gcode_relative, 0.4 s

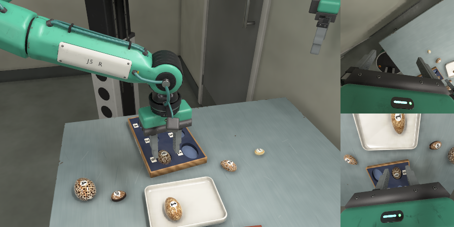R 409 -445 936, 0 0 -100, -64 -77 0, 43. L 651 -14 1108, 0 0 -100, 0 -100 0, 110. Camera 681 -893 1412, -41 71 -58, 87 50 0

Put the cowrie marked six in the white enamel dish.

T1 G91 G1 X-25.3 Y31.7 Z-10.3
T2 G91 G1 X0.0 Y-0.1 Z0.0
